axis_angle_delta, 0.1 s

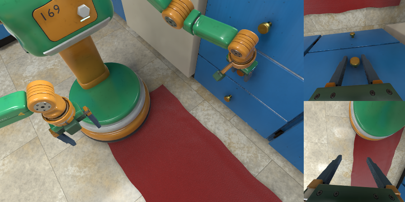R 255 -147 391, 0 0 -100, 0 100 0, 80. L 411 396 376, -2 42 -91, -100 1 3, 44. Camera 573 -64 931, -44 24 -87, 61 79 -9

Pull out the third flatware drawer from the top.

right position: 0.0 0.0 0.0
left position: 0.0 0.0 0.0; gripper: 0.4
